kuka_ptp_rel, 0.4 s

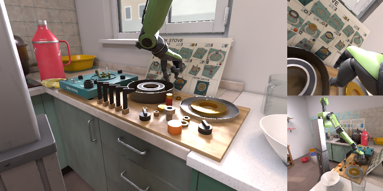R joints -42 53 79 -52 121, 131 -639 907, -4 -14 -99, 0 -99 14, 20, tips 15 22 125, 15 71 126, 7 44 74, -10 40 66. Torso joints 935. Base. Camera -392 -122 1097, 77 -53 -35, -58 -82 -2

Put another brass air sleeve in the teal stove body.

PTP_REL {A1 -2.24, A2 -0.83, A3 -9.38, A4 17.60, A5 -4.47}
GRIP(19.7)
